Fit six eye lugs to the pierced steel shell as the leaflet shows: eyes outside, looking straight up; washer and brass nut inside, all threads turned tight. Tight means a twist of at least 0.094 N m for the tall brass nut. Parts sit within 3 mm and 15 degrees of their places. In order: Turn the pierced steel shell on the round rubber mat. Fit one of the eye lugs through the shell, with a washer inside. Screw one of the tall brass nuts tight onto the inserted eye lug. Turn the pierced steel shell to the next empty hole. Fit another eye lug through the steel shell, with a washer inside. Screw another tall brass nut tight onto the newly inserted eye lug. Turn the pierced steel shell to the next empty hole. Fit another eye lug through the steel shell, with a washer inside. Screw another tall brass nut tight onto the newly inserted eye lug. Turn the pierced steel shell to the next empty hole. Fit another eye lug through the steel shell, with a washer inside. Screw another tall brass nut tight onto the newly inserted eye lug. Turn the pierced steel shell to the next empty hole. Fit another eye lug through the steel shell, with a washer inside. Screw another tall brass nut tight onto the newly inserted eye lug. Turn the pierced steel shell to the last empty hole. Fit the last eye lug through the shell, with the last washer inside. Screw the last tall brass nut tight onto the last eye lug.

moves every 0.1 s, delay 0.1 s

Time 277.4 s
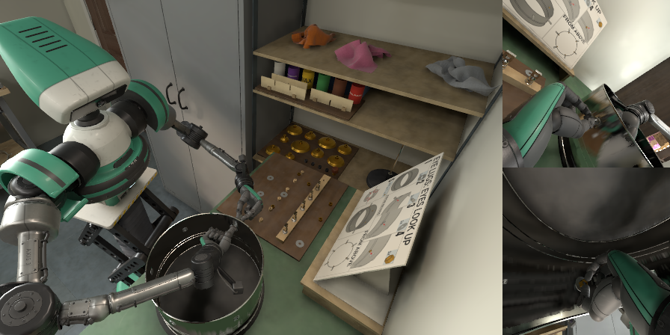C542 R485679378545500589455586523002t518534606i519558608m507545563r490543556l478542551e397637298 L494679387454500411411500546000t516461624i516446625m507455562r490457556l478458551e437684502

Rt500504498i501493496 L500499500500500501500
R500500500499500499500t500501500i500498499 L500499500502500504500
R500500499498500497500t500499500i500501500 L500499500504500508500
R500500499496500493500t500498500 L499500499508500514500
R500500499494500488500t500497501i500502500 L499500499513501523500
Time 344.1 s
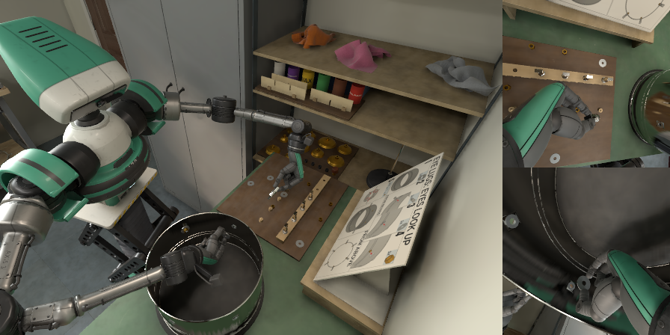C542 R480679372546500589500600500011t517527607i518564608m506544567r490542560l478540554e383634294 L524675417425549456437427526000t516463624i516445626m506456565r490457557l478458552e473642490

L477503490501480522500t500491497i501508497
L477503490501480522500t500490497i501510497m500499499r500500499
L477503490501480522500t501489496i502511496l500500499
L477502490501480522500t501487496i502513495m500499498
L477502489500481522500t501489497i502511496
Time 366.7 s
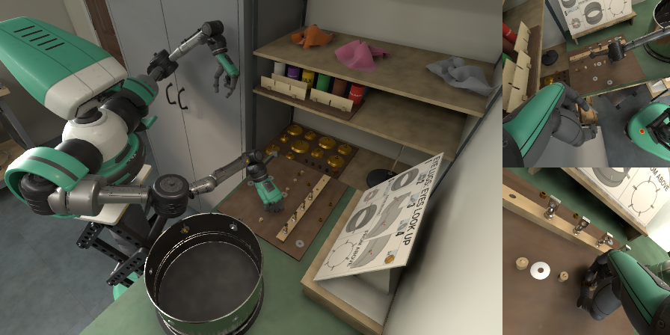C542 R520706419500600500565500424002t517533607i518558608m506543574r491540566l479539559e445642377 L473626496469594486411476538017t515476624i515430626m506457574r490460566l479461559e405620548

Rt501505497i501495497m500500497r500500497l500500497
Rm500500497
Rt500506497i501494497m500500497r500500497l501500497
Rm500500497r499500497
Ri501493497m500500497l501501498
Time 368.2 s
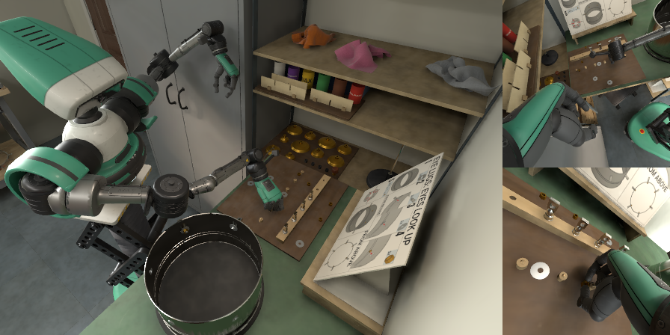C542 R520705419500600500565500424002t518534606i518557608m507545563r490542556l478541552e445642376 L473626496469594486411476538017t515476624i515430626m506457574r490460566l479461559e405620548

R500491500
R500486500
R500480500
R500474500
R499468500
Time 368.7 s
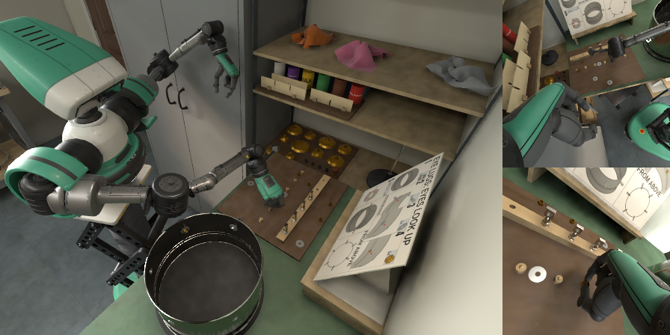C542 R520699419500600500565500424003t518534606i518557608m507545563r490542556l478541551e446639375 L473626496469594486411476538017t515476624i515430626m506457574r490460566l479461559e405620548

R498463500e503481495
R496460500e503478494
R493456500
R489455500
R487453500e500471490
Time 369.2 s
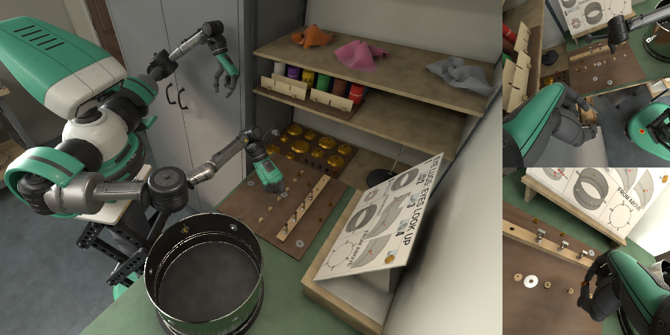C542 R519680419500600500565500424003t518534606i518557608m507545563r490542556l478541551e447630372 L473626496469594486411476538017t515476624i515430626m506457574r490460566l479461559e405620548

R486457501e499468492
R487462501500501500500e498469495
R489472501e498479497
R493479500e498484498
R496489500e499492499
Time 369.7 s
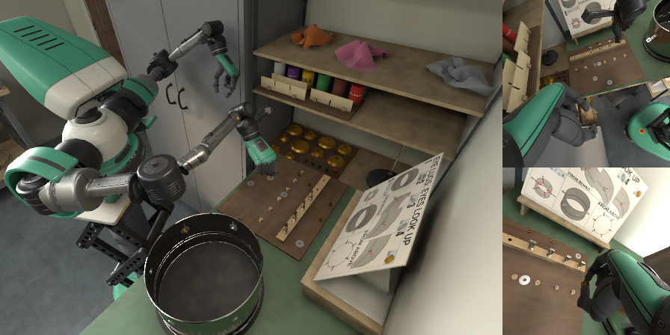C542 R512659419501600500564499423003t518534606i518557608m507545563r490542556l478541551e447616368 L473626496469594486411476538017t515476624i515430626m506457574r490460566l479461559e405620548

R499494500e499497500
hold
hold
hold
B501500495
B503498481
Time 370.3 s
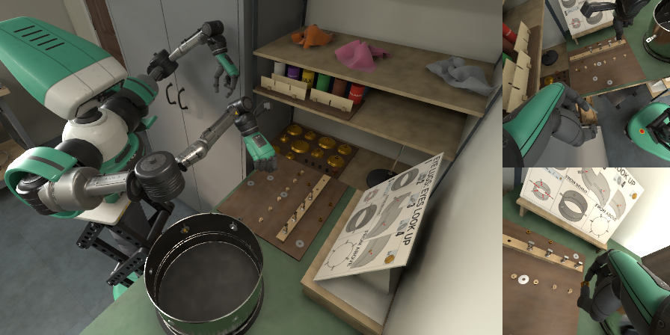C542 R511657419500600500564500423003t518534606i518557608m507545563r490542556l478541551e447614367 L473626496469594486411476538017t515476624i515430626m506457574r490460566l479461559e405620548

R500500499 B507496463
B509495453
B509496453
B506497465
B503498483
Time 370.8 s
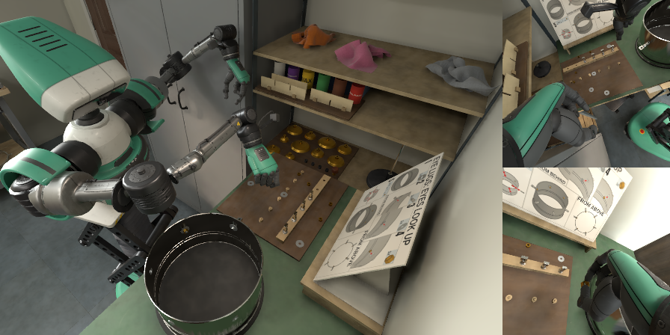C542 R513657400500600500554500416003t518534606i518557608m507545563r490542556l478541551e442614357 L484626482467594490416476549017t515476624i515430626m506457574r490460566l479461559e423620542

hold
Rt500505498i502493495r500501500
hold
hold
hold
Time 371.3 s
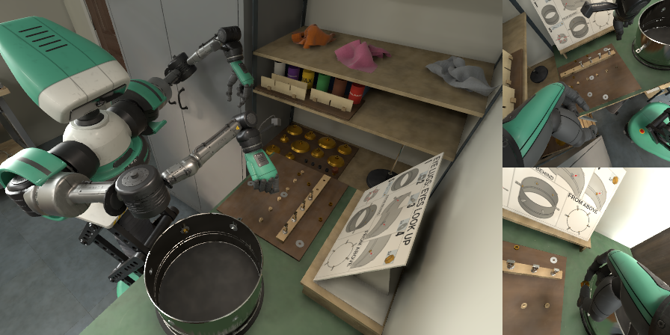C542 R512656396500600500552499415003t518534606i519557608m507545563r490543556l478541551e441614355 L486625479467594490417476551017t515476624i515430626m506457574r490460566l479461559e427620540

hold
hold
hold
Rt500507496i500495498
hold
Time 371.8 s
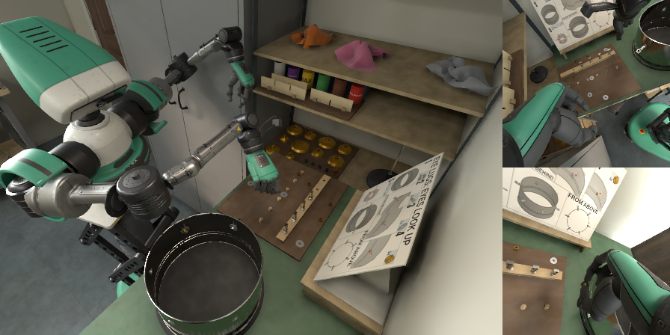C542 R512657396500600500552500414003t518533607i520556606m507545563r490543556l478541551e441614355 L486626478467594491417476551017t515476624i515430626m506457574r490460566l479461559e428620540

R499500497502499500500 L501502497500499502500
R496500495505498500500 L502505493500497504500
R492500490509497500500 L503509486499494507500
R488500485514496501500 L505513480498491511500
R483500479519494501500 L507519473497488516500
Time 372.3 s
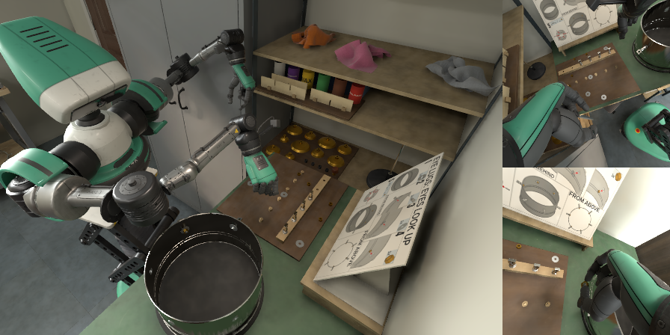C542 R511657394500600506554505416003t517533607i519556607m507545563r490543556l478541551e440615349 L487628476462592488417472548017t515476624i515430626m506457574r490460566l479461559e430621539

R480501475523492501500 L509524467497486519500
R477501472526491501500 L510527463497484522500
R476501471528490501500 L510528461497483523500
R475501471528490501500e457525448 L509529462497482523500
R475502471528491501500 L508529462497482522500
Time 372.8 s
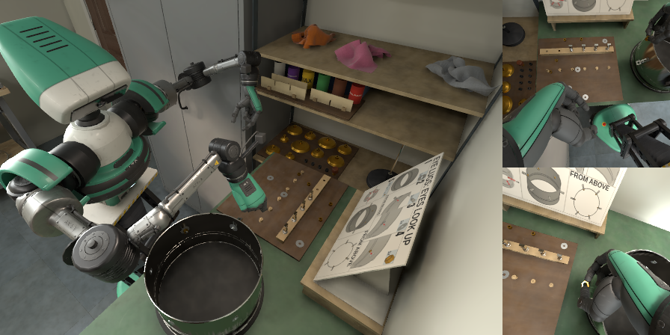C542 R500657384495589545564537433003t517533607i519556607m507545563r490543556l478541551e427626320 L491639458438573471422445529017t515476624i515430626m506457574r490460566l479461559e445627532

R475502472527495501500 L508529462496482522500
R475502472526499500500 L508529462496483523500
R475504474525504499500 L508529462496483523500
R477508477524510498500 L507529462497482523500
R480513481523515498500 L506529462497482523500
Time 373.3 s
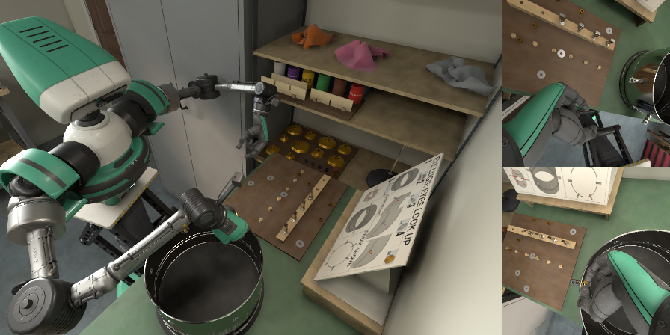C542 R487657371493559580568562461003t517533607i519556607m507545563r490543556l478541551e402638301 L495653437427541445445418513017t515476624i515430626m506457574r490460566l479461559e456636522

R483519486522518498500 L506529462497482523500
R488525492521519498500 L506529462496482523500e509516484
R492531497521520499500t502508495i501495498 L506529463496482522500
R496534501520519499500 L505528463497484521500
R497534504518517498500 L502527463497486519500
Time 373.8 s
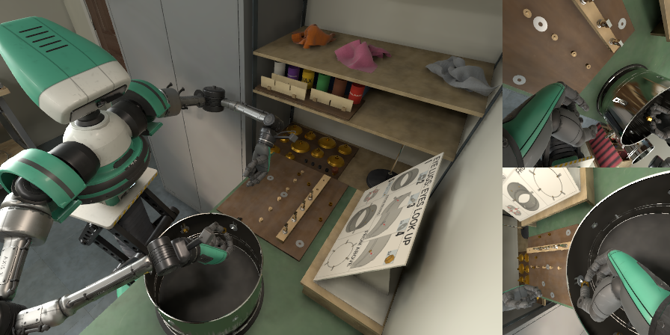C542 R481666365523524594558574467003t517533607i519557607m507545563r490543556l478541551e377643295 L499667416438507422480402506017t515476624i515430626m506457574r490460566l479461559e461645513

R498529508514514498500 L498523464498488515500
R498524511511511499500 L494520467499491510500
R498518513507507500500e499506501 L492515472499494506500
R498512513504504500500 L491511477499497503500
R499506510 L492508483
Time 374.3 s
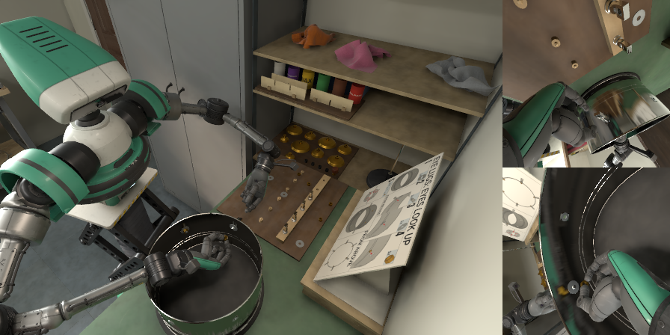C542 R481679369544501590553581473002t518534606i519557608m507545563r490543556l478541551e371647295 L499678398454491412504400509017t515476624i515430626m506457574r490460566l479461559e463654505

R499504508t500506497 L494505489
L496502494
R500500502
hold
L500500500
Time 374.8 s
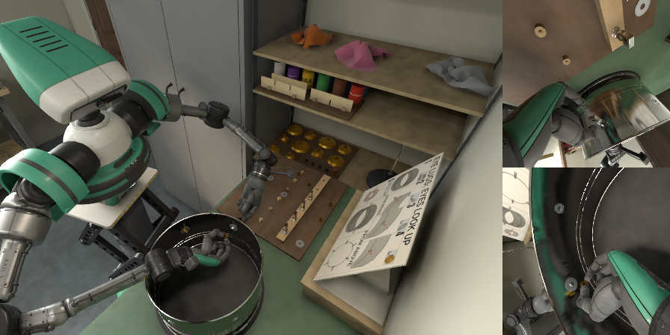C542 R480681373545500589552581474003t518534606i519557608m507545563r490543556l478541551e372649296 L496681392454490412505401509017t515476624i515430626m506457574r490460566l479461559e464656502

hold
Re501495498
Re504490497
Re505486496
Re506485496
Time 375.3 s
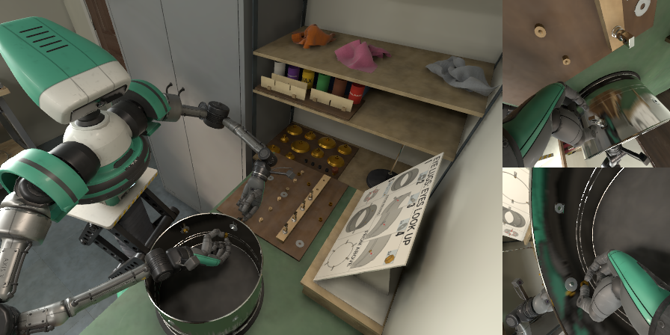C542 R480681373545500589552581474003t518534606i519557608m507545563r490543556l478541551e373647295 L496681392454490412504401509017t515476624i515430626m506457574r490460566l479461559e464656502

Re506486497
Re505487497
Re505485497
Re506486498
hold
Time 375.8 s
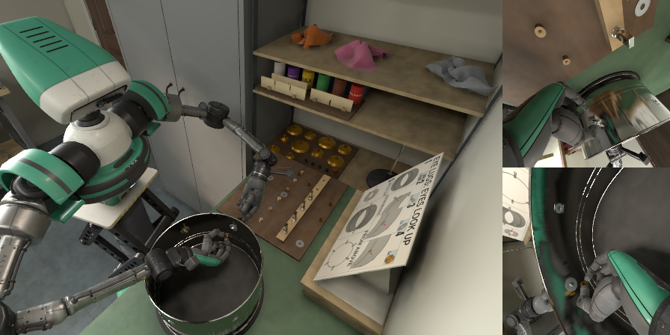C542 R480681373545500589552581474003t518534606i519557608m507545563r490543556l478541551e375640294 L496681392454490412504401509017t515476624i515430626m506457574r490460566l479461559e464656502

Re503494499
hold
hold
hold
hold
L499500499497499499500i500501500
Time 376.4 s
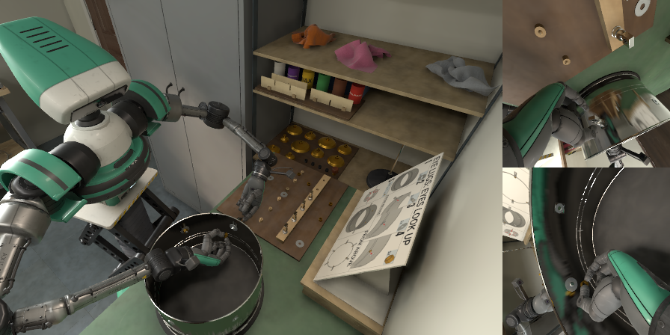C542 R480681373545500589552581473003t518534606i519557608m507545563r490543556l478541551e377637293 L496681392454490412504401509017t515476624i515430626m506457574r490460566l479461559e464656502

L498502498494497497500t500496500i500505499m500500499
L496504496491496495500t500499500i500503500m500499500
L495503495488495494500t500498500i500503500
L494502492489496495500t500493498i501507498m500500499r500500498l500500499
L495501491492497497500t500499500i500502500m500500501r500499500l501500500
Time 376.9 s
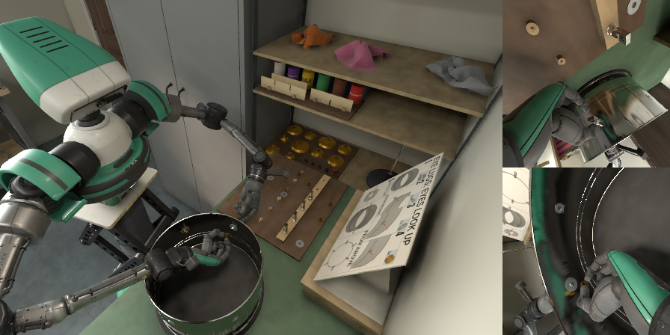C542 R480681373545500589552581473003t518534606i519557608m507545563r490543556l478541551e377637293 L495682391458482411497402521014t515474624i515433625m506456574r490460566l479461559e460659505

L496499492i499498501m500500501r500500501l500500501
L497499494i499496501m500500501
L498499496
hold
hold
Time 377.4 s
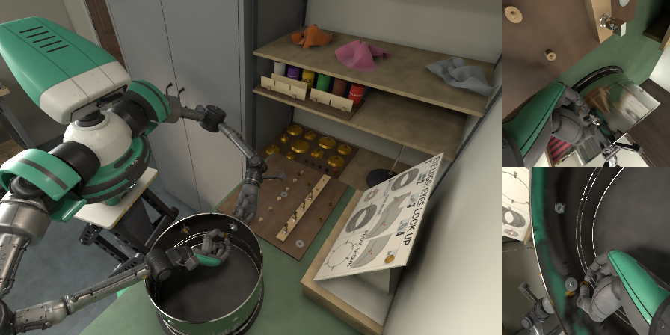C542 R480681373545500589552581473003t518534606i519557608m507545563r490543556l478541551e377637293 L493682387460477411494404528012t515472624i515434625m506456574r490460566l478461560e459662505

L500500501499500499500
hold
L500500500500500500500
hold
hold
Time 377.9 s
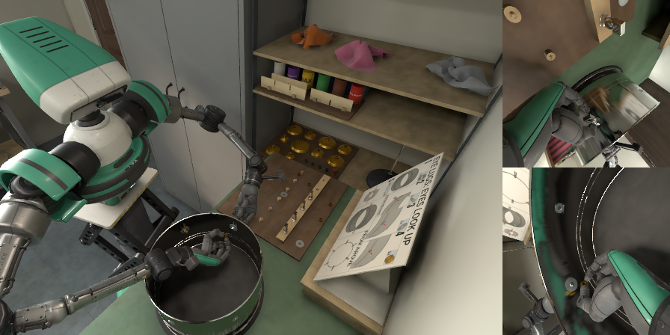C542 R480681373545500589552581473003t518534606i519557608m507545563r490543556l478541551e377637293 L493682387460477412493404528012t515472624i515434625m506456574r490460566l478461560e459662505

Lt500498500i500502500
Lt500496500i500505500
Lt500496500
Lt500496500i501505500
Lt500497500i501505500
Lt500497500i501505500
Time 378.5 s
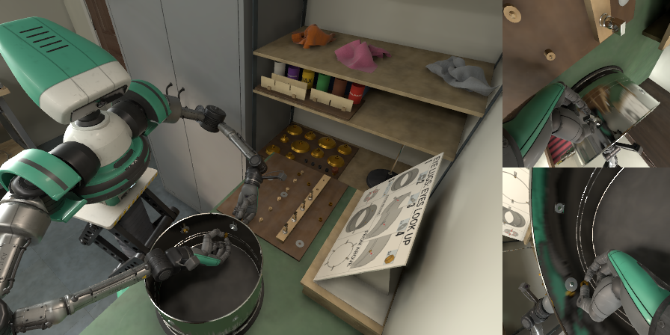C542 R480681373545500589552581473003t518534606i519557608m507545563r490543556l478541551e377637293 L493682387460477412493404528005t515468624i516440625m506456574r490460566l478461560e459662505

Lt499497500i500505500
Lt499496500i500505500
Li500505500
Lt500496500i500503500
Lt501497499i501505498m500500499r500500499l501500499
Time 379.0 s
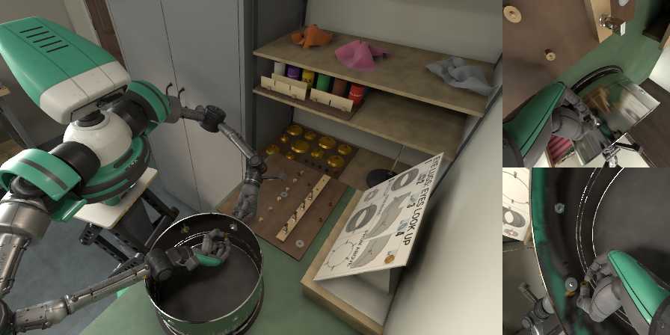C542 R480681373545500589552581473003t518534606i519557608m507545563r490543556l478541551e377637293 L493682387460477412493404528000t515464624i516445626m506456574r490460566l478461560e459662505

Lt501493497i501509496m500500497r500500497l501500497
hold
Lt501491497i501509497m500500497r500500497l501500497
Lt501491498m500500497r500500497l501500497
Rt500506497i501493496 Lm500500497r500500497
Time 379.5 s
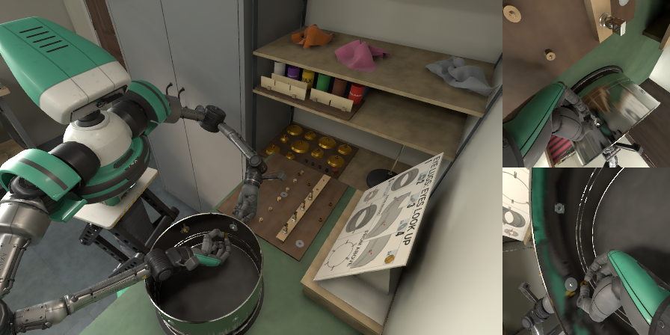C542 R480681373545500589552581473003t518534606i519557608m507545563r490543556l478541551e377637293 L493682387460477411493404528000t515463624i516447625m506456571r490460563l479461557e459662505

Lm500500497r500500497l500500498
Lt501493498i501507498m500500497r500500497l500499498
Lm500500497r500499498
L500497500503501498500
L500494499508502494500m500499499r500498499l500499499e508485501
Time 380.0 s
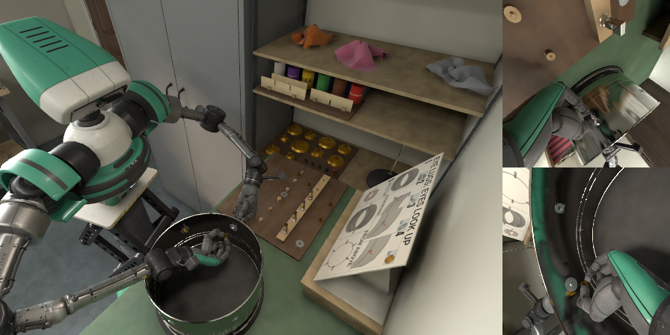C542 R480681373545500589552581473003t518534607i518557608m507545563r490543556l478541551e377637293 L493682387459477411493404528000t515463624i516447626m506456566r490460559l479460553e459662505

L500492499511502491500
L500491498513502489500
L500493499511502492500t501492498i501509497m500500499
Lt502491497i502510496r499499499
L500499500501500499500t502489497i502511496m500500498l500499499
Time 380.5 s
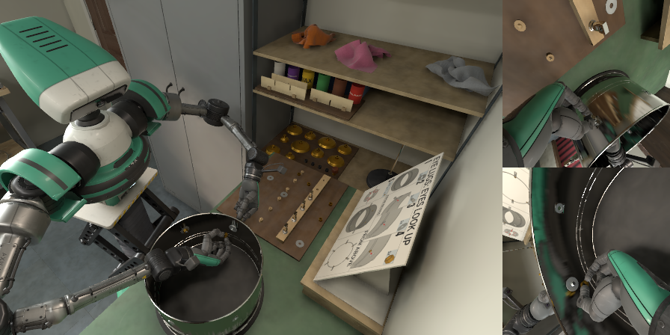C542 R480681373545500589552581473003t518534607i518557608m507545563r490543556l478541551e377637293 L493679387455500411481402510000t515463624i516447626m506455565r490458558l479459552e464654504

Lt502487496i502512495r500499498
Lt501486495i502513495
Lt502486495i503514494l500500499
hold
hold
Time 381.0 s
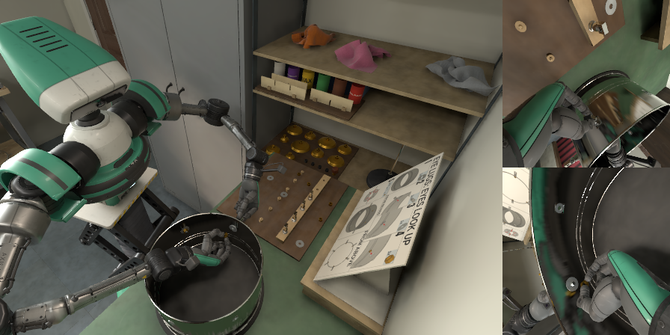C542 R480681373545500589552581473003t518534607i518557608m507545563r490543556l478541551e377637293 L493679387455500411480403510000t515462624i518448626m506455563r490457556l478458551e464654504

hold
hold
hold
hold
R500499500
R503496500 Lt505486495
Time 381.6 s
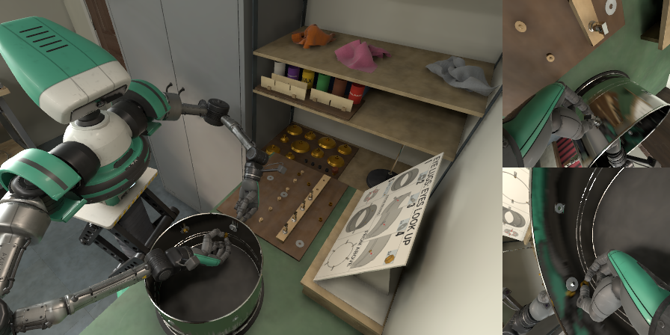C542 R480681373545500589552581473003t518534607i518557608m507545563r490543556l478541551e377637293 L493679387455500411480403510000t514462624i519448625m506455563r490457556l478458551e464654504

R506492500
R508490500
R508491500500500499500
R506495502
R504500504
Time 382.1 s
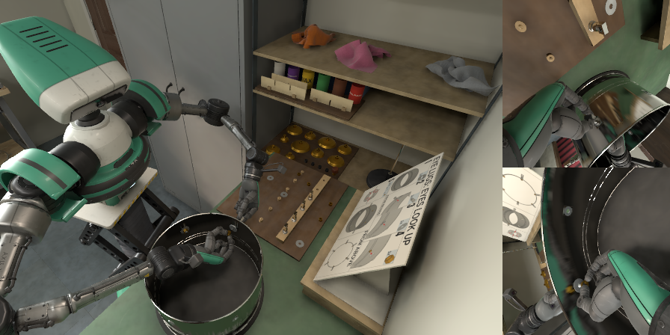C542 R483678372545500589552581473003t518534607i518557608m507545563r490543556l478541551e379636294 L493679387455500411480403510000t515462624i519448625m506455563r490457556l478458551e464654504

R502502505
R501502504500501500500
R500502503
R500502503 Lt506486495
R501502503
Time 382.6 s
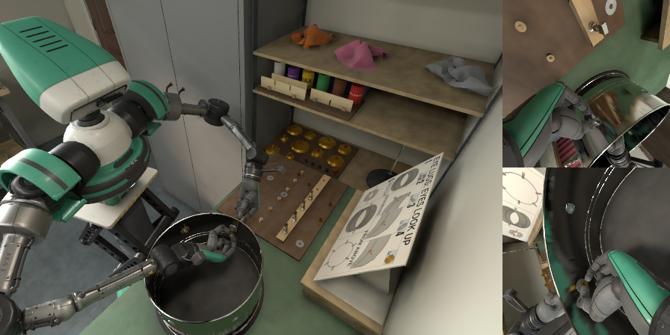C542 R485679374546500589553581473003t518534607i518557608m507545563r490543556l478541551e381638294 L493679387455500411480403510000t515462624i519448625m506455563r490457556l478458551e464654504

R501502503
R501500502
R501499502
hold
Rt499506498
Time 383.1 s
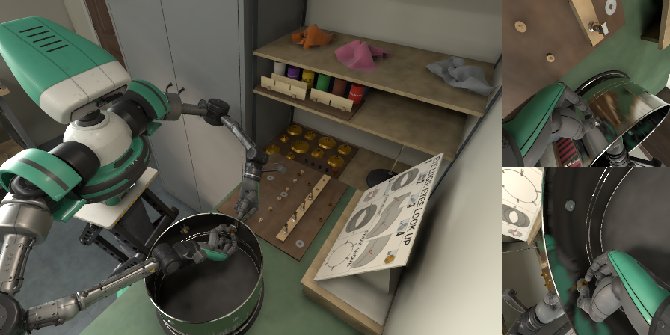C542 R485679376546500589553581473003t518534607i518557608m507545563r490543556l478541551e382639294 L493679387455500411480403510000t516462624i519448625m506455563r490457556l478458551e464654504

hold
hold
R500500501 L499499500507500513500
L499499500514500526500
R500500502 L500499500517500532500
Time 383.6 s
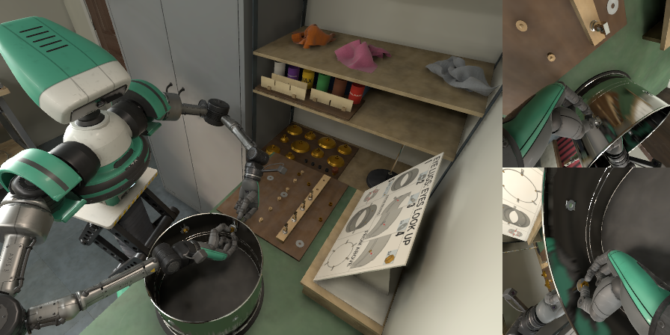C542 R485679376546500589553581473003t517533607i519557608m507545563r490543556l478541551e382639294 L493679387455500411486401507000t516462624i519448625m506455563r490457556l478458551e464654503

L499500500517501533500
R500499502t501507496 L499499500517501533500
L499499500516500530500
L499499500510500519500e507496483
hold
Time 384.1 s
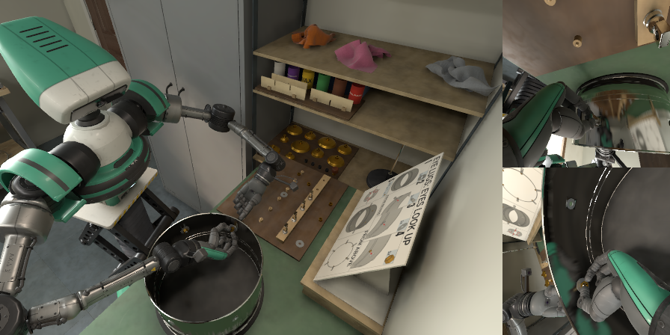C542 R485679376546500589552581473003t517533608i519556607m507545562r490543556l478541551e382639295 L493679387455500411541411479000t517462624i519448625m506455563r490457556l478458551e471652490

hold
hold
R499499501t500505497i501496498
Rt500502499i500499499
R498499502t500499500i500501500
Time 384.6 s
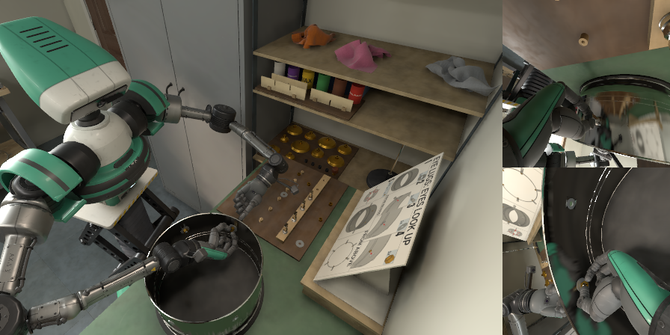C542 R485679376546500589552581473003t518533608i519556607m507545562r490543556l478541551e382639295 L493679387455500411547415476000t517462624i519448625m506455563r490457556l478458551e471651488

Rt500498501
Rt500496501i500501500
Rt500496500i500502500
R500500501t500495500i499506500m500499502r500499501l500499501
R500500501t500498499i499507500m500499505r500499502l501498503
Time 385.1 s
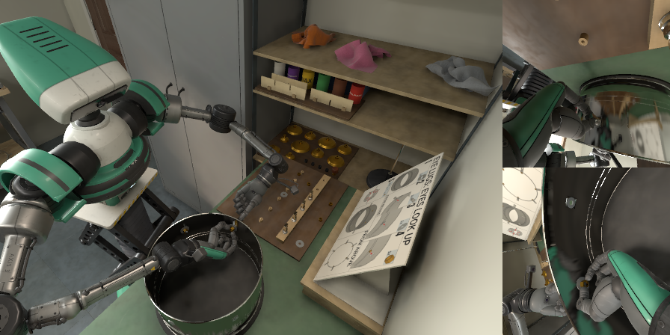C542 R485679377546500589553581473007t517530608i518559607m507545562r490543556l478541551e382640295 L493679387455500411547415476000t517462624i519448625m506455563r490457556l478458551e471651488

Rt500500499i499505500m500499506r500498506l500499504
Ri500501500m500500506r500499504
R500500500m500500506l501499505
Rm500499505r500498503l501499504
Rr500498503l501499504
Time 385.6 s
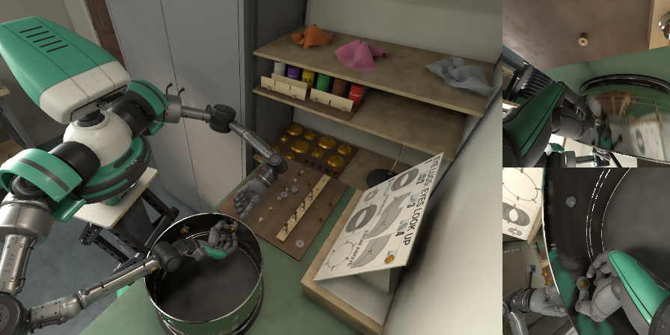C542 R485679377546500589553581473011t517529607i518565607m507544571r490541561l478540556e382640295 L493679387455500411547415476000t517462624i519448625m506455563r490457556l478458551e471651488

Rr500499503
Rt500503500i500498500m500500501r500501503
Rt500505500i500495500
R500500501500500501500 L500499500499500499500
R500500501501500502500i501495500 L500499500499500498500
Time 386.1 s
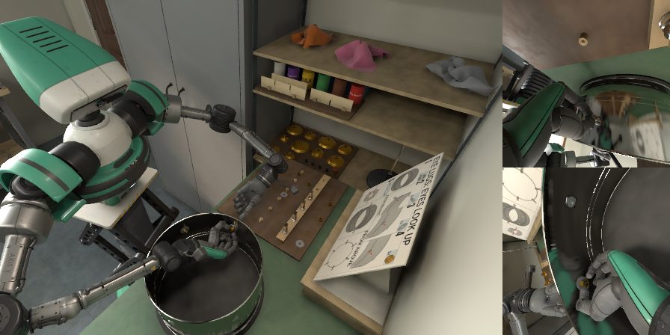C542 R485679377546500589553581473007t517531607i518563608m507543574r490540566l479539560e382640295 L493679387455500411547415476000t517462624i519448625m506455563r490457556l478458551e471651488

R500500500501500502500t500502500i501495500 L500500500499500498500
R500499500501500502500i501495500 L500500499499500498500
R500499500501500503500t500498500i500499500 L500499500498500497500
R500499501503500506500t500501498i500497498m500500499r500500499l500501499 L499499500496500492500
R500499501506500510500t501504497i501495496m500500497r500500497l500500498 L499499500493500486500
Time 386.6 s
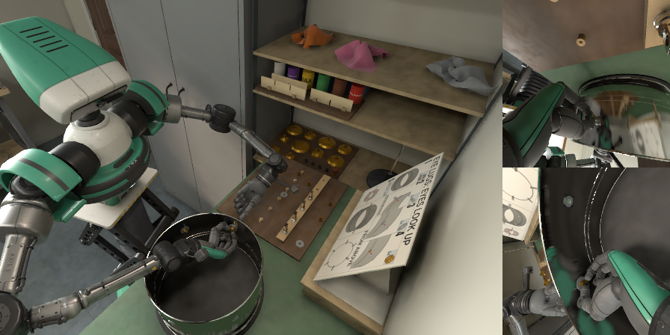C542 R485679377546500589549583474002t517533607i519558609m507543574r490540566l479539560e383639295 L493679387455500411543413478000t517462624i519448625m506455563r490457556l478458551e471651489

R500499501509500517500t501507496i501493495l501500497 L499500500488500479500
R500499500511500522500t501506497i501493496m500500497r500500497l501501497 L500500500484500472500
R500498501514500526500t501507498i502492496m500500497r500500497l501501497 L500499499481500466500
R500498501516500529500i502491496m500500497r500500497e513499503 L500499499480500462500
R500498501516499531500m500500497r500500497l500500498 L500499499479499460500
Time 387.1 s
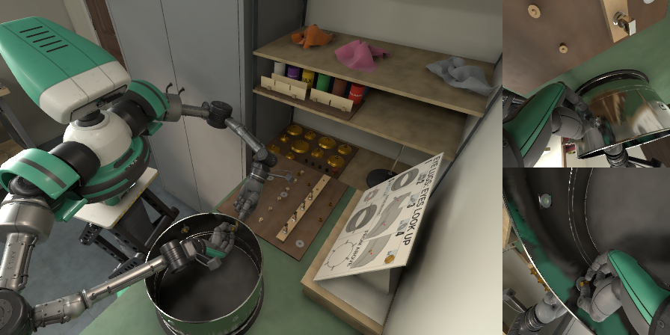C542 R485679377547500589520597490001t518534605i518558608m507543570r490540562l479540556e386637295 L493679387454500411503400499000t518462624i519448625m506455563r490457556l478458551e467653499

R500498501516499531500t500506498m500500497r500501497l500500498 L500498499478499460500e482506525
R501498501517500531500 L500498499478500461500
R501497501517500531500t500505498m500500497r500501498l500501498 L500498499479500461500
R500497501516500530500 L499498499478500460500
R500497501516500530500 L498498499478500461500
